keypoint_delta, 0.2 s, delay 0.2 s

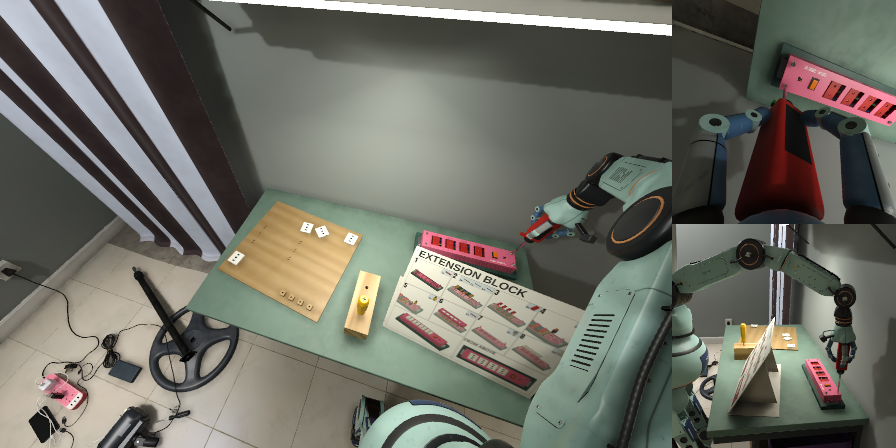R 631 604 430, 2 100 8, -88 -2 47, 40, tips 0 -25 145, 20 18 144, -30 10 145. Base. Camera 803, 0 79 61, 100 0 0

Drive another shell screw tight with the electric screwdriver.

R500505500487499507513500493t500519492i468484480m540489478
